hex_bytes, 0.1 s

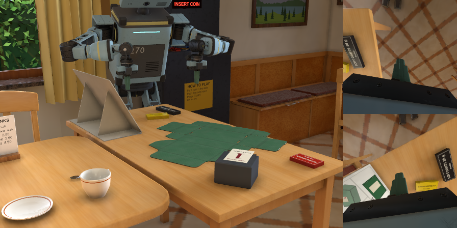R -242 397 2053, 0 100 0, 93 0 37, 0. L 143 397 2215, -1 100 -1, 93 1 38, 0. Base. Camera 541, 0 26 97, 100 1 0

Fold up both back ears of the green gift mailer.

800800800800800800FFD800800800800800800FEC83C8DF7A5
